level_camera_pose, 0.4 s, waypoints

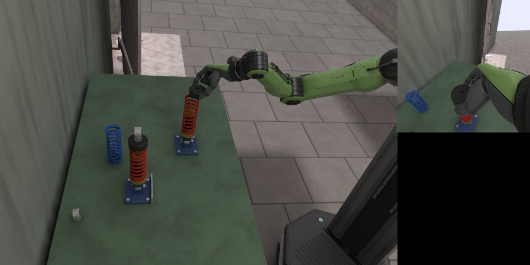R 73 639 941, -57 79 -22, -36 0 93, 34, tips 15 13 124, 15 79 125, 6 45 64, -10 42 56. Base. Camera 916, 8 66 75, 99 -11 0
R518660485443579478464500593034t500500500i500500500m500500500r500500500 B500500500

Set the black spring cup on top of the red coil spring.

R515665489442579479466500594018t501516498i501485498r500499500
